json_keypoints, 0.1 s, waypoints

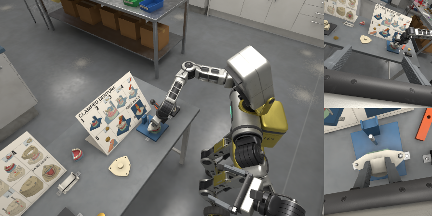R 500 -41 85, 35 -16 -92, -41 -91 0, 31. L 181 382 387, 83 -42 -37, -42 -90 10, 110. Base. Camera 326 665 1087, 12 -63 -77, -98 -17 -1
{"right": {"points": [457.5, -21.4, 195.5, 510.3, -17.3, 84.8, 489.1, -63.9, 84.8]}, "left": {"points": [82.5, 432.8, 432.2, 154.3, 323.3, 393.9, 208.6, 440.7, 380.9]}, "base": [0.0, 0.0, 0.000]}

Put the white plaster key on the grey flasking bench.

{"right": {"points": [456.8, -21.3, 219.6, 507.5, -21.9, 108.9, 490.3, -59.3, 108.9]}, "left": {"points": [100.5, 407.6, 416.6, 180.0, 314.4, 376.4, 219.2, 399.6, 366.9]}, "base": [0.0, 0.0, -0.001]}
